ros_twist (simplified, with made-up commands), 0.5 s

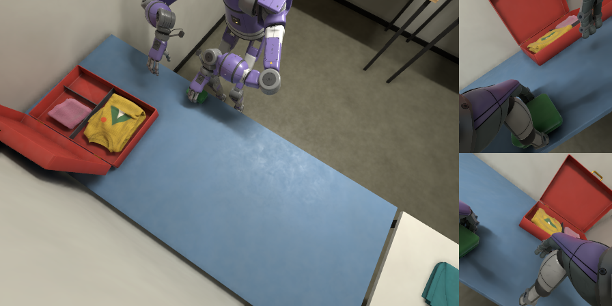R 444 -180 893, 0 1 -100, 100 -2 0, 85, tips 15 -3 125, 21 96 125, 4 97 126, -13 97 122. L 443 16 820, 0 -7 -100, -100 6 -1, 65, tips 15 -7 124, 21 -87 125, 4 -87 125, -13 -86 122. Base. Camera 990 457 1899, -31 -11 -94, -52 85 8

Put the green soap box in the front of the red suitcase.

right_twist: {linear: {x: 0.000, y: 0.000, z: 0.000}, angular: {x: 0.00, y: 0.00, z: 0.00}}
right_gripper: {position: 0.085}
right_thumb: {thumb_x: 0.000, thumb_y: 0.000, thumb_z: 0.000}
right_index: {index_x: 0.000, index_y: 0.000, index_z: 0.000}
right_middle: {middle_x: 0.000, middle_y: 0.000, middle_z: 0.000}
right_ring: {ring_x: 0.000, ring_y: 0.000, ring_z: 0.000}
left_twist: {linear: {x: -0.001, y: 0.007, z: 0.046}, angular: {x: 0.00, y: 0.00, z: 0.00}}
left_gripper: {position: 0.085}
left_thumb: {thumb_x: 0.000, thumb_y: 0.019, thumb_z: 0.000}
left_index: {index_x: 0.000, index_y: -0.018, index_z: 0.000}
left_middle: {middle_x: 0.000, middle_y: -0.017, middle_z: 0.000}
left_ring: {ring_x: 0.000, ring_y: -0.018, ring_z: 0.000}
cmd_vel: {linear: {x: 0.000, y: 0.000}, angular: {z: 0.000}}
